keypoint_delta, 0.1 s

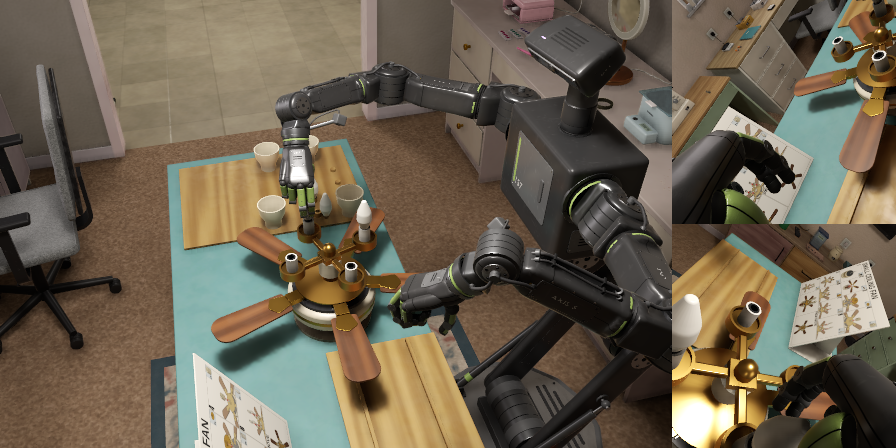R -101 945 1242, 0 100 0, 5 0 -100, 41, tips 15 18 124, 24 75 125, 6 75 125, -10 41 66, -21 39 59. L 118 852 783, 0 100 1, 92 0 -39, 49, tips 15 -15 124, 24 -78 125, 6 -79 126, -9 -40 66, -22 -39 60. Base. Camera 1220, -2 63 78, 100 4 0

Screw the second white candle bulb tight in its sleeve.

R499500500502499491499499510t500505500i500495500m500495500r500500499l500500500 L500500500504500498496500501t500501500i500500500m500499500r500500500l500500499 B500500500
